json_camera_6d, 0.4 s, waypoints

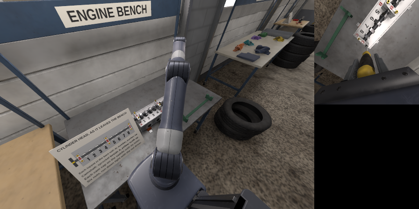R 140 -235 819, 0 67 74, -99 9 -8, 45. Base. Head -40 48. Camera 778, 0 -67 -74
{"arm": {"position": [0.140, -0.235, 0.819], "rotation": [0.121, 0.737, -0.665, -0.993, 0.093, -0.078], "gripper": 0.045}, "base": [0.000, 0.000, 0.000], "head": [-0.704, 0.837]}

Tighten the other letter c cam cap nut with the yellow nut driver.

{"arm": {"position": [0.139, -0.235, 0.820], "rotation": [0.869, 0.366, -0.334, -0.496, 0.647, -0.580], "gripper": 0.045}, "base": [0.000, 0.000, 0.000], "head": [-0.701, 0.837]}
